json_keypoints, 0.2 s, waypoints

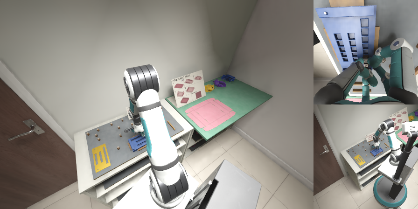R 451 -172 55, -4 -7 -100, 32 -94 5, 28, tips 0 28 100, 25 -8 109, 8 8 146, -16 22 108, -11 -5 146. Base. Camera 0 126 854, 51 -53 -67, -72 -69 0
{"arm": {"points": [455.6, -164.2, 174.4, 442.8, -149.6, 53.5, 458.4, -195.2, 56.0], "thumb": [0.0, 27.9, 99.7], "index": [25.2, -8.4, 108.8], "middle": [7.8, 8.2, 145.8], "ring": [-15.6, 22.2, 108.4], "little": [-10.6, -5.2, 146.0]}, "base": [0.0, 0.0, 0.000]}

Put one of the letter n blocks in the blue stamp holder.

{"arm": {"points": [455.6, -164.3, 174.4, 442.1, -147.8, 53.4, 459.1, -197.2, 56.1], "thumb": [0.0, 27.9, 99.6], "index": [25.5, -7.8, 109.4], "middle": [11.7, 13.1, 145.8], "ring": [-16.0, 21.9, 108.8], "little": [-16.6, -7.1, 146.0]}, "base": [0.0, 0.1, 0.000]}
